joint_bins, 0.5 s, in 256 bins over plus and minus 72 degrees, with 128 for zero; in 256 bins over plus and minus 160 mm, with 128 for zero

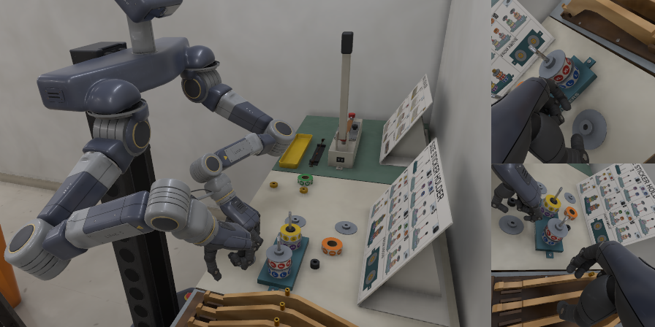R joints 91 64 -72 104 96 -88 -47, 381 -338 166, 0 0 -100, 56 83 -1, 44, tips 15 18 124, 24 76 126, 6 77 126, -10 40 66, -22 39 59. L joints -9 58 -95 100 21 -96 95, 327 -126 41, 0 0 -100, -98 22 0, 23, tips 16 -20 106, 16 -73 108, 6 -43 74, -10 -40 66, -21 -39 60. Torso joints 589. Base. Camera 637 -874 697, -32 83 -45, 94 34 -5

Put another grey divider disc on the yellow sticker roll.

128 128 128 128 128 128 128 116 128 128 128 128 128 128 128 128 128 128 128 128 128 128 128 128 125 125 125 125 131 130 62 128 128 128 128 128 128 128 128 128 128 128 128 128 128 128 128 128 128 128
